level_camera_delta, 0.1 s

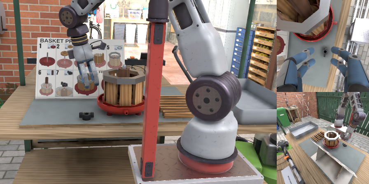R -171 305 1041, 20 97 12, 34 5 -94, 44, tips 18 -30 147, 18 30 147, -18 30 146, -18 -30 146. Base. Camera 472, 2 31 95, 100 -5 0

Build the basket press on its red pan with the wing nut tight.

R489557490492513515501t500500500i500501500m500500500r500500500 B500500500
